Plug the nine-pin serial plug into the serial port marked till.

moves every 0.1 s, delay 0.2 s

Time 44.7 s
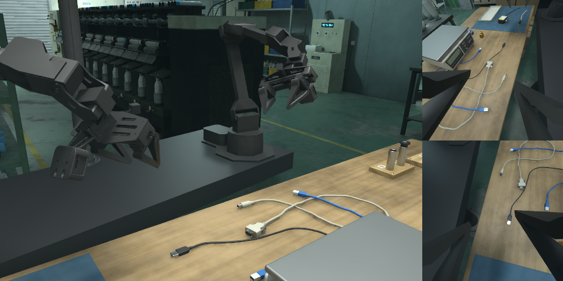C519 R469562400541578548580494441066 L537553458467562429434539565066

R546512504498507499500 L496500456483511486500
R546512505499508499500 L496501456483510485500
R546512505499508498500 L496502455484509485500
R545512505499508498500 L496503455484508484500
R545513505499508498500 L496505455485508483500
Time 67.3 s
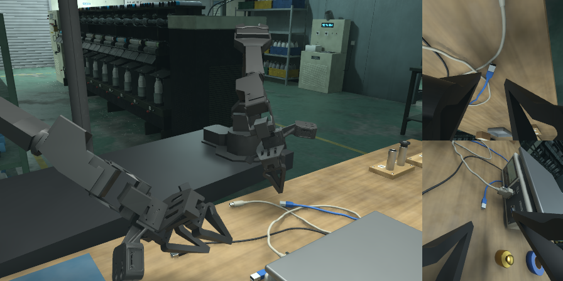C519 R501586369580559510552441438059 L540597443533594492521501598036

L513522495499504498500
L513523496499504498500
L511519497
L508512498
L505506499500502500500
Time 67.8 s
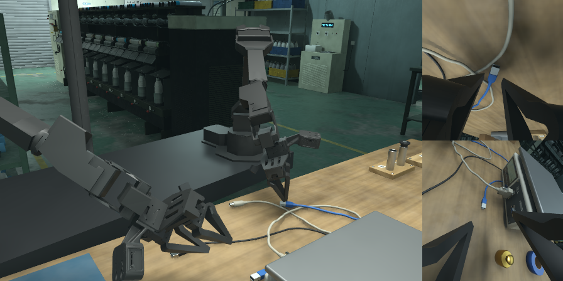C519 R501586369580559510552441438059 L544603441534594489524502597027

hold
L502500499500501500473
hold
hold
hold
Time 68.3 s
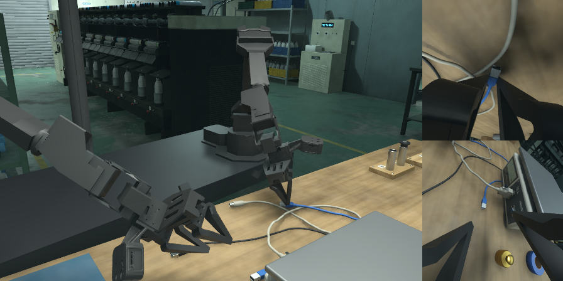C519 R501586369580559510552441438059 L545605441534593489526502597012

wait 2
L504487503498501500500
L507477507497502500500
L514474515496505500500
L520472521495507499500
L524478525494508499500
L525484526495509499500
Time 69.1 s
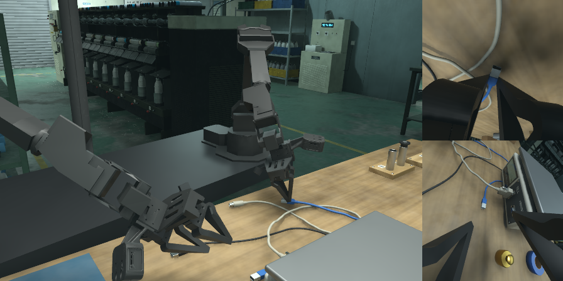C519 R501586369580559510552441438059 L547604444533594489529501596012

L522491523495508499500
L518497518496506499500
L513504513498504499500
L509507509499503500500
L505504505
